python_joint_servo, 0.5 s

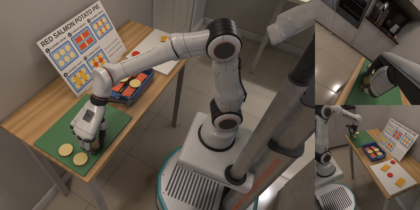R joints -21 9 112 31 57 -104, 494 304 36, 0 1 -100, 14 99 1, 15, tips 22 41 177, 23 92 178, 8 62 105, -14 57 94, -30 55 84. Torso joints 391. Base. Camera 97 678 909, 23 -59 -77, -92 -39 3
arm.servo_j([-0.363, 0.157, 1.958, 0.534, 0.987, -1.823])
arm.gripper.move(0.015)
arm.move_thumb(0.022, 0.041, 0.177)
arm.move_index(0.023, 0.092, 0.178)
arm.move_middle(0.008, 0.062, 0.105)
arm.move_ring(-0.014, 0.057, 0.094)
arm.move_little(-0.030, 0.055, 0.084)
torso.move(0.391)
base.move(0.000, 0.000, 0.000)

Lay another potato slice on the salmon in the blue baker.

arm.servo_j([-0.269, 0.415, 1.609, 0.440, 1.133, -1.861])
arm.gripper.move(0.016)
arm.move_thumb(0.022, 0.040, 0.176)
arm.move_index(0.021, 0.093, 0.178)
arm.move_little(-0.030, 0.055, 0.085)
